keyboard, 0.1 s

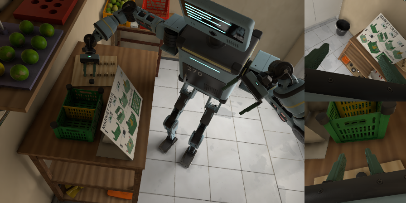R -280 1037 1033, 5 58 -81, -100 0 -7, 43. L 398 701 610, -74 61 -29, -50 -20 84, 110. Base. Camera 1145, 8 77 63, 100 -10 0

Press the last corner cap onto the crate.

R> a1 f9 w16 q2
